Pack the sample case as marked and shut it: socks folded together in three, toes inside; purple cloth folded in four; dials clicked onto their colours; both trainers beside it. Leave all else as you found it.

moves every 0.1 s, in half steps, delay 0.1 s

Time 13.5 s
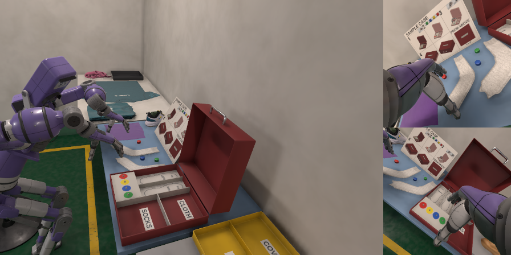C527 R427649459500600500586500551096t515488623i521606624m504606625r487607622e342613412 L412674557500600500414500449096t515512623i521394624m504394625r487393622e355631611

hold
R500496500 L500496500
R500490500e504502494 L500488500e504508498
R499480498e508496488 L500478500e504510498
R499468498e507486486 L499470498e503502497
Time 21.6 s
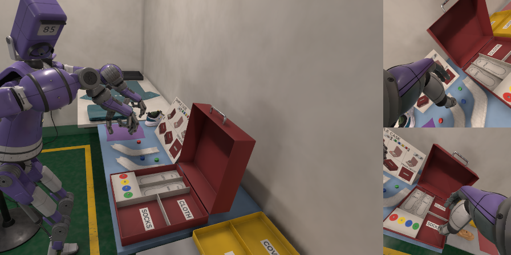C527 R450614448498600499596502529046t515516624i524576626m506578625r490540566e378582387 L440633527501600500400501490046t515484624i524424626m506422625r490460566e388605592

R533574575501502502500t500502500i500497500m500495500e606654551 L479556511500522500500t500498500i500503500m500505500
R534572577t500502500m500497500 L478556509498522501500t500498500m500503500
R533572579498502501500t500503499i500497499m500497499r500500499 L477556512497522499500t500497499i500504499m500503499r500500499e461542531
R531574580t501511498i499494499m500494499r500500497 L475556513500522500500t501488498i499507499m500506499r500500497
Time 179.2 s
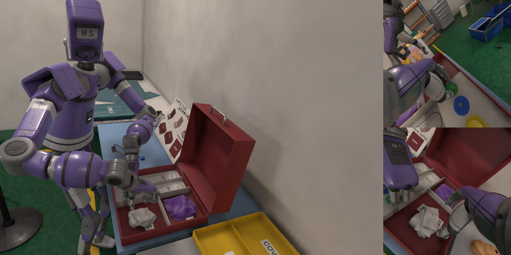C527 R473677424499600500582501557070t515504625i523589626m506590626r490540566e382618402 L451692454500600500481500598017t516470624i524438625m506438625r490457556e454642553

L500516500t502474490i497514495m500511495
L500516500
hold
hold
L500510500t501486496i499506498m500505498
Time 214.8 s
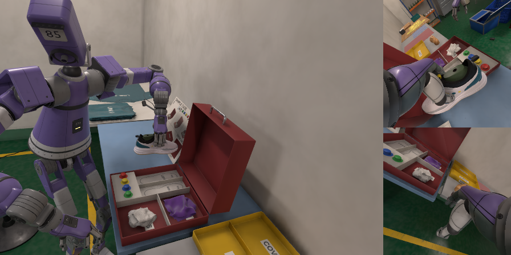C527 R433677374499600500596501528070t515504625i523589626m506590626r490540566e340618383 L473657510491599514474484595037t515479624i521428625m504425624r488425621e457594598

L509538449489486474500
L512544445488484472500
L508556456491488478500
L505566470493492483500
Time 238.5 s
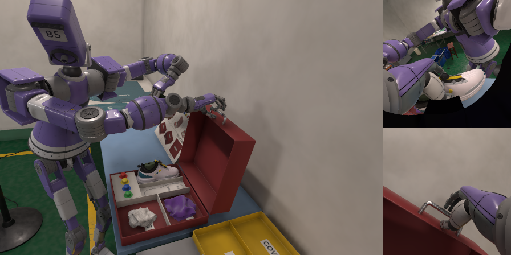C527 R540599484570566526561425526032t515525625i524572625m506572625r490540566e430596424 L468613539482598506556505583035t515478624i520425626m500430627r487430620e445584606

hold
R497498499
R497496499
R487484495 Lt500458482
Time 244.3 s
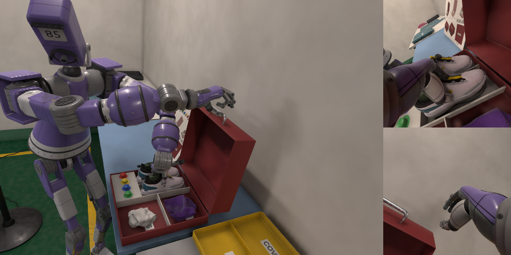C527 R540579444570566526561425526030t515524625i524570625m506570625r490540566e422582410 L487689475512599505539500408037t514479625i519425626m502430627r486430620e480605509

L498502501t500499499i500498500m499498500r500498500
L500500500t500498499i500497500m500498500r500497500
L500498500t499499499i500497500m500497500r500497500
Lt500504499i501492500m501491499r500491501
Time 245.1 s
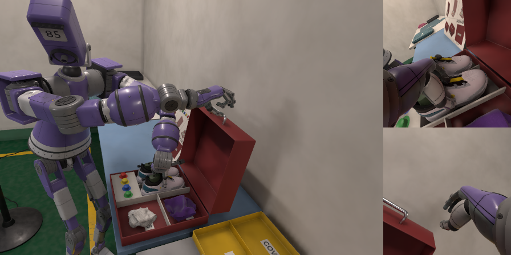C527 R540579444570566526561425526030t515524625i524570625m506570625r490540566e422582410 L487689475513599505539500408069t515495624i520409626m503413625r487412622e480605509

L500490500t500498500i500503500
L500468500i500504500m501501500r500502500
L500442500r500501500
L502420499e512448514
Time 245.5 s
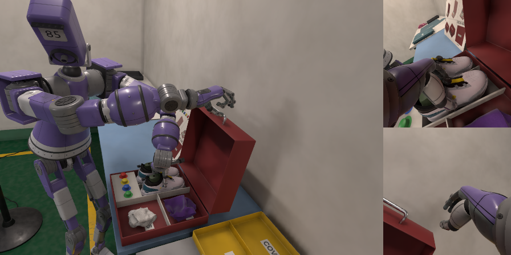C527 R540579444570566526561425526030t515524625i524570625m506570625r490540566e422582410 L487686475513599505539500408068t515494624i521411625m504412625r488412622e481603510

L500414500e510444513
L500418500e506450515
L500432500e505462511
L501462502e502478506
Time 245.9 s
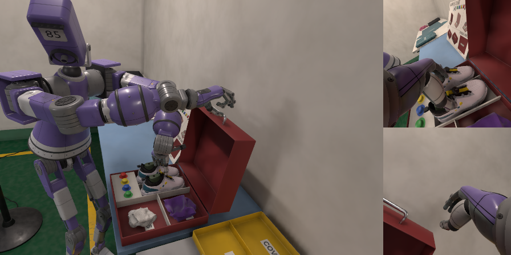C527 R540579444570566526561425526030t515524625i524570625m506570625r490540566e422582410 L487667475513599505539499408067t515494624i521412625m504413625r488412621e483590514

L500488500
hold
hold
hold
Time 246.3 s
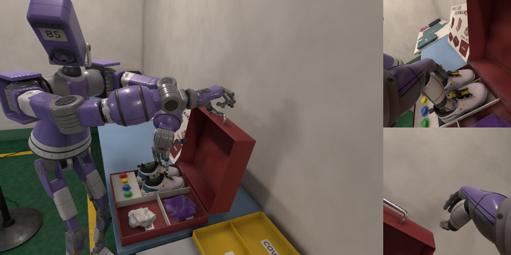C527 R540579444570566526561425526030t515524625i524570625m506570625r490540566e422582410 L487664475513599505539500408067t515494624i521412625m504413625r488412621e483589514

hold
L498500516500486500500
L494502533499470503500
L492502544499462503500
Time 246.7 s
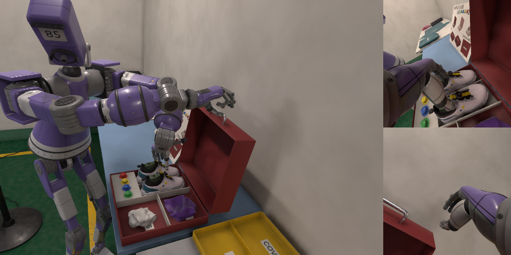C527 R540579444570566526561425526030t515524625i524570625m506570625r490540566e422582410 L487664477512599506545500411067t515494624i521412625m504413625r488412621e484589515

L491502545499460503500
L489502541499462503500
L487502542497462503500e507498558
L484500550497462503500e505494569
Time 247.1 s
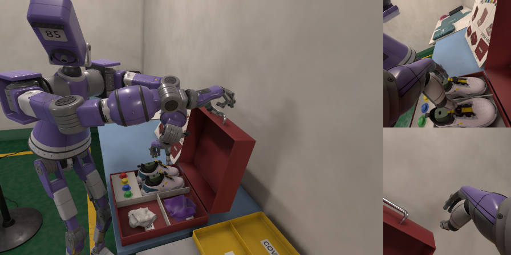C527 R540579444570566526561425526030t515524625i524570625m506570625r490540566e422582410 L484665487508599508570500429067t515494624i521412625m504413625r488412621e486590529

L482500560498462501500e503494579
L478502566499462503500e499500585
R500500504 L475500565497460503500e494500589
R497504519 L474500563497460503500
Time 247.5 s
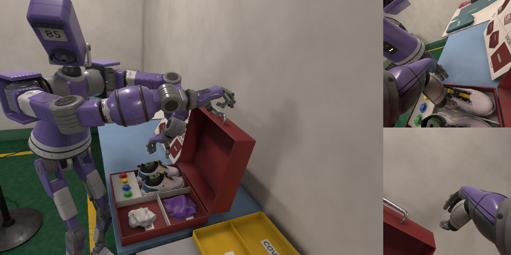C527 R540579444570566526561425526030t515524625i524570625m506570625r490540566e422582410 L479665500505600508587499452067t515494624i521412625m504413625r488412621e486590547

R493510535 L473500561498464501500
R490508543 L480498550498470501500
R490508539 L484500535499480503500
R493510535 L487500527499484503500
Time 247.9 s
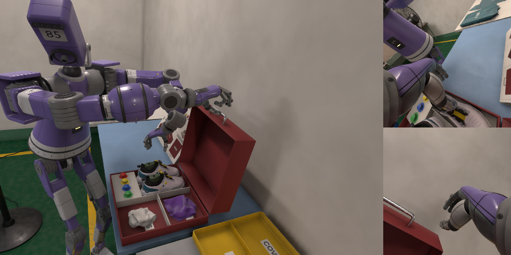C527 R538581452570566526561425526030t515524625i524570625m506570625r490540566e421577409 L475665511503600507596499472067t515494624i521412625m504413625r488412621e482590562

R492514538e498460510 L487500527498484501500
R489514546e504520500 L486500530498482501500
R487514562e515572500 L479500543498476501500
R487518568 L475500554498468501500
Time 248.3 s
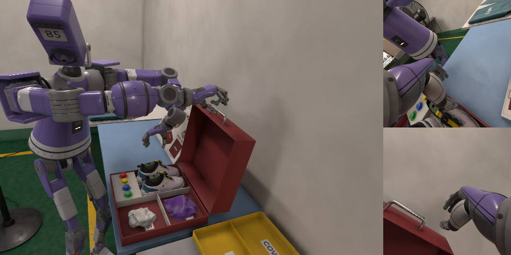C527 R536584462570567527561425526030t515524625i524570625m506570625r490540566e422579410 L471665518501600506599500485067t515494624i521412625m504413625r488412621e478591572

R485518582 L479500559496464502500
R483518583 L486500556496464502500
R484516572499502498500 L500500541496464500500
R489514552 L512500528497462499500
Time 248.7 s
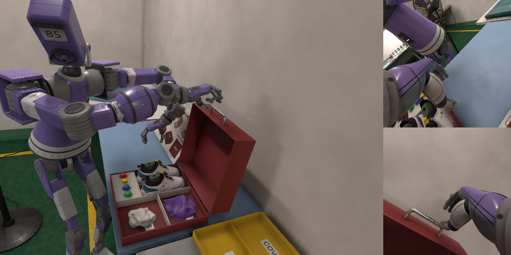C527 R533588478570566526561425526030t515524625i524570625m506570625r490540566e426592415 L468665528500600503599500512067t515494624i521412625m504413625r488412621e467592588

R494508528 L520500518497460499500
L524500516498460501500
L528500516496462500500
L526500515496466500500
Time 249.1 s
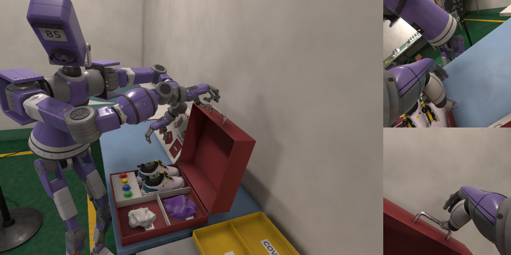C527 R532589482570566526561425525030t515524625i524570625m506570625r490540566e427594417 L472665532499600501593500536067t515494624i521412625m504413625r488412621e462593594

L517500510497478499500
hold
hold
hold
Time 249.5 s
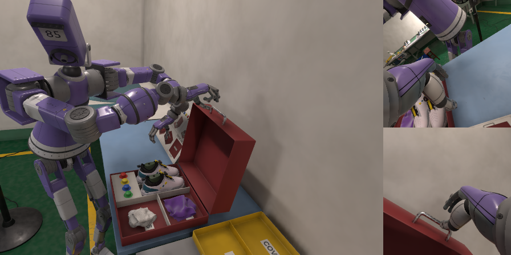C527 R532589481570566526561425526030t515524625i524570625m506570625r490540566e427594417 L475665533500600499588500548067t515494624i521412625m504413625r488412621e458593597

hold
hold
R513512505
R525522509
R533532512
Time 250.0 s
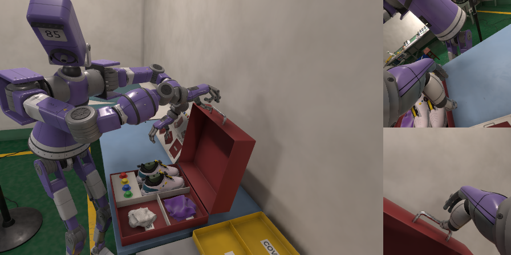C527 R535591482570566526561425526030t515524625i524570625m506570625r490540566e428595419 L475665533500600500588500548067t515494624i521412625m504413625r488412621e458593597

R533532512e513500527
R526528511e512494523
R520518507e508494518 L500500500
R518516506e508496518
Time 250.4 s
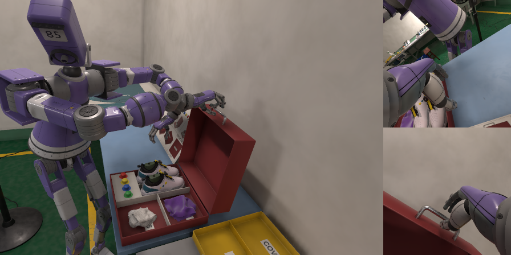C527 R540596485570566526561425526030t515524625i524570625m506570625r490540566e430594425 L475665533500600499588500548067t515494624i521412625m504413625r488412621e458593597

R516516506e507498517
R510510504
hold
hold
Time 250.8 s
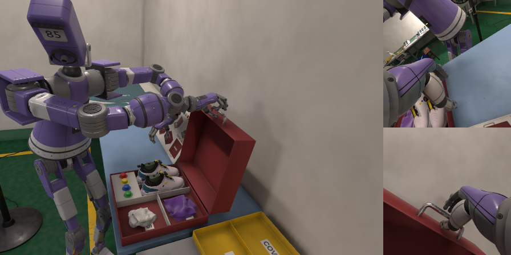C527 R543598485570566526561425526030t515524625i524570625m506570625r490540566e431594427 L475665533500600499588500548067t515494624i521412625m504413625r488412621e458593597

hold
R501502502t500506499i500495500m500495500
R503504501t500512499i500490500m500489500
R503504501t500511500i500489500m500489500e501492502
R503504501t501502500i500499500m500500499r500500499e501488502
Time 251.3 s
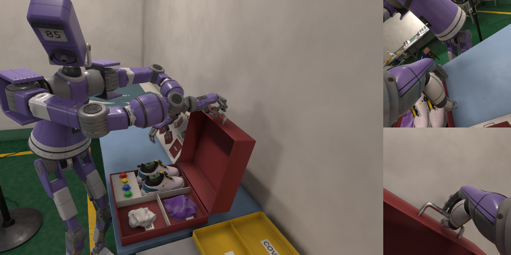C527 R543599486570566526561425526012t515534624i524561625m506560625r490540566e432593427 L475665533500600499588500548067t515494624i521412625m504413625r488412621e458593597

R503504501t501506498i499497499m500498499r500501498
Rt501512496i499495498m500495498r500500497
Rt501512496r500500497
R500500500m500496499r500500497
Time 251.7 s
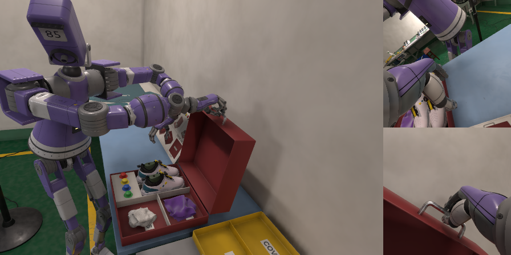C527 R543600486570566526561425526001t516540622i523556624m506556623r490540563e432593428 L475665533500600500588500548067t515494624i521412625m504413625r488412621e458593597

Rt501507498r500500497
Rr500500497
Ri500499500r500501497
Rt500508498m500499500r500501497
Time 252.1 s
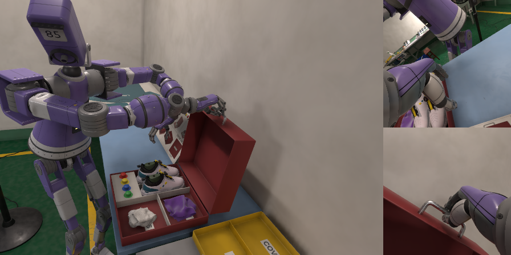C527 R543600486570566526561425526000t516540623i523555623m506555623r490541559e432593428 L475665533500600499588500548067t515494624i521412625m504413625r488412621e458593597

R492496497i500499500
R469492487501498502500i500499500r500501498
R442488476503496501500t501508497i500498500m500499500
R416486466503496503500m500498499r500501499
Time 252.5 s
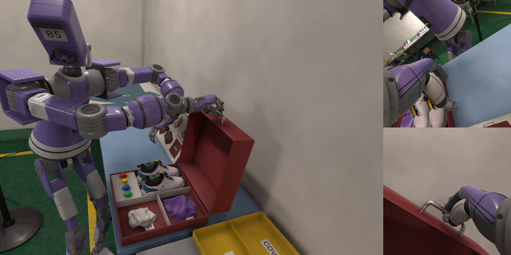C527 R538599483570566527561425526000t515541623i523554624m506554623r490542557e429594421 L476665533500600499588500548067t515494624i521412625m504413625r488412621e458593597

R403488460503496503500t501508497i500497499r500501499
R401492459503494503500t501507498m500499500
R403498460503494503500e436504420
R405504459502494506500i499499500e433502428
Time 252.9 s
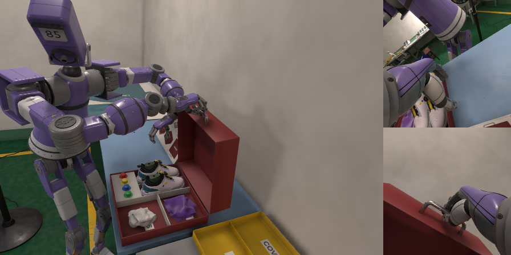C527 R518598475568567530561425526000t516541623i523553623m506553623r490543556e417598403 L475665533500600499588500548067t515494624i521412625m504413625r488412621e458593597

R403512460502496506500t500506498e428506432
R403518460503496503500t500504499i500500501m500501501e424510438
R406522461503494503500t500502499i500501500m500502501r500500501e420514444
R408528462502494506500t500501500i501502501m500503501r500499502e416516450
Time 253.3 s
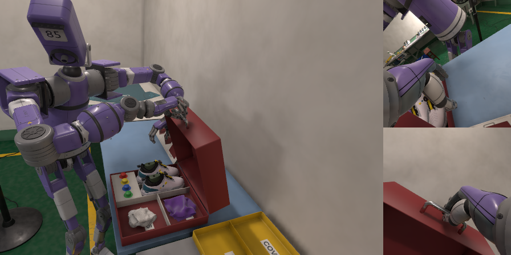C527 R500601468566567533562426526000t515541623i523554624m506553624r490543556e405600392 L475665533500600499588500548067t515494624i521412625m504413625r488412621e458593597

R410534462502494506500t501500500r500499503e412516456
R413542463i500501500r500499503e408518461
R416550464503496503500t500501500r500499503e406520468
R416556466504496505500t499500500r500499503e402520474
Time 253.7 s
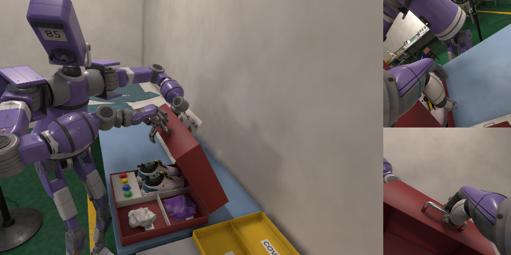C527 R479610459564568537563427526002t516539624i523556625m506556624r490542560e382606381 L475665533500600499588500548067t515494624i521412625m504413625r488412621e458593597

R419560467502494506500t500501500r500499503e401520481
R424562469502494504500t500497501i501501501m500501501r500499505e402518489
R429568469504496505500
R432570472504496505500t500498500r500500503
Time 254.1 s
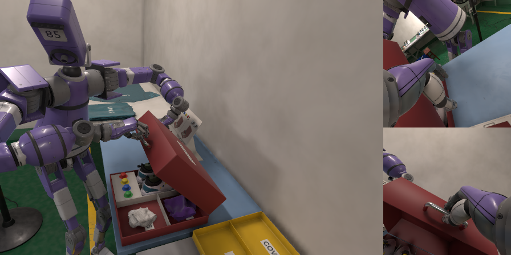C527 R463623452561569540564428527006t515536625i524557625m506557625r490540565e361610379 L475665533500600499588500548067t515494624i521412625m504413625r488412621e458593597

R432578472504496505500
R437580474502494504500
R442584474502494504500
R447586477503496503500t501504499
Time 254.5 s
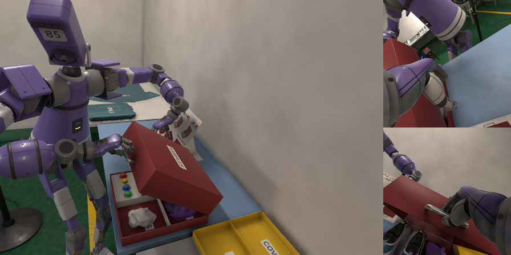C527 R450639446557569543565429528008t515534625i524557626m506557625r490540566e344614381 L475665533500600499588500548067t515494624i521412625m504413625r488412621e458593597

R450590478504496505500
R453592481503496503500t501505499
R458592483502496504500
R463588485502496504500t501505499
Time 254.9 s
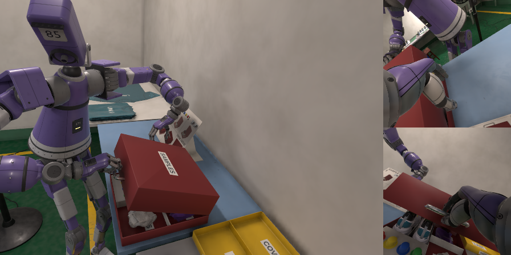C527 R440659442555569547566430528007t515535625i524557626m506557625r490540566e334620386 L475665533500600499588500548067t515494624i521412625m504413625r488412621e458593597

R471578488503496503500
R479564491503498503500
R484552494502498504500t501504499
R489544494
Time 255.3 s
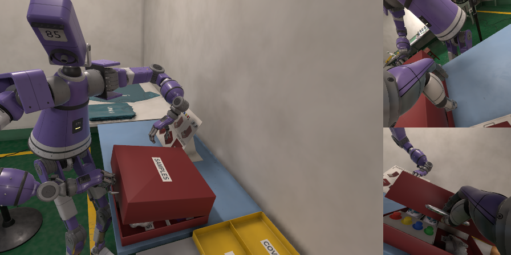C527 R435673440553569549566430527006t515536625i524557626m506557625r490540566e333624388 L475665533500600499588500548067t515494624i521412625m504413625r488412621e458593597

R490542496501498502500t501505499
R492536497501498502500
R495526498t500504498
R497518497
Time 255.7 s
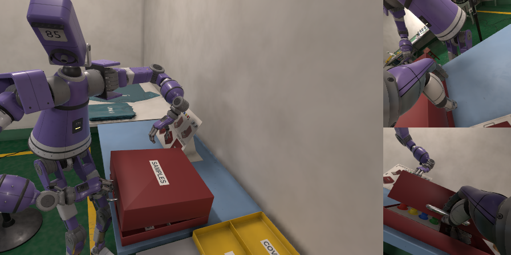C527 R433681440552569550566431528005t515537624i524557626m506557625r490540566e333627390 L475665533500600499588500548067t515494624i521412625m504413625r488412621e458593597

R497514499
R497512499
R497512499501500502500
R497510499
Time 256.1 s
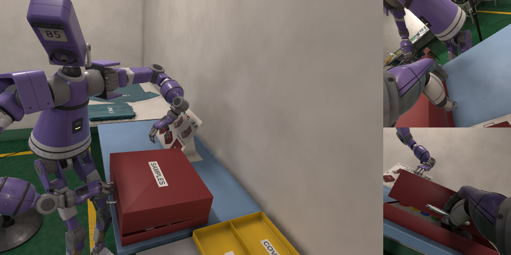C527 R433683440551570550567431528005t515537624i524557626m506557625r490540566e334629390 L475665533500600499588500548067t515494624i521412625m504413625r488412621e458593597

R499510498t501504500
R499512498
R497512499500498500500t501504500
R497512499t501504499
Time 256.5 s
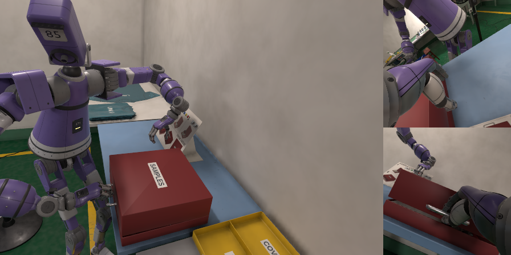C527 R432686439551570551567431528005t515537625i524557626m506557625r490540566e334630391 L475665533500600499588500548067t515494624i521412625m504413625r488412621e458593597

R500512500
R498512501501500502500
R497512499
R497512499
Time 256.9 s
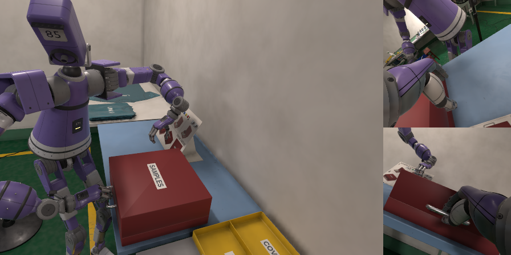C527 R432689439550570551567431528004t515538624i524557626m506557625r490540566e335631392 L475665533500600499588500548067t515494624i521412625m504413625r488412621e458593597

R500510500
R500506500t500499500
Rt499497501
hold
